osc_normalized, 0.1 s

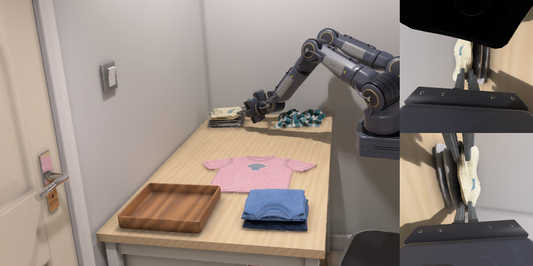R 767 -142 64, 90 22 -38, 37 9 93, 7. L 743 -38 65, 91 -27 -32, -36 -9 -93, 8. Base. Camera -216 1923 634, 50 -82 -28, -86 -50 -8

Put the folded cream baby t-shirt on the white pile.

[-0.009, 0.001, -0.001, 0.000, 0.000, 0.000, 1.00, -0.004, 0.005, 0.003, -0.003, 0.006, -0.007, 0.90, 0.000, 0.000, 0.000]
